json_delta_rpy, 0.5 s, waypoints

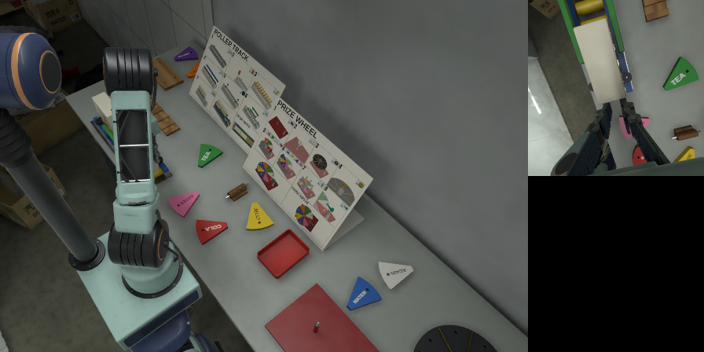R 221 391 134, 1 0 -100, 100 0 1, 21. Base. Camera -36 -508 1223, 37 46 -80, 79 -62 1

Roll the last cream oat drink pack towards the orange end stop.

{"arm": {"position": {"x": 1.1, "y": 50.0, "z": 0.0}, "rotation": {"roll": 0.2, "pitch": 0.2, "yaw": 0.0}}, "base": {"forward": 0.2, "left": 0.3, "turn_left": 0.0}}
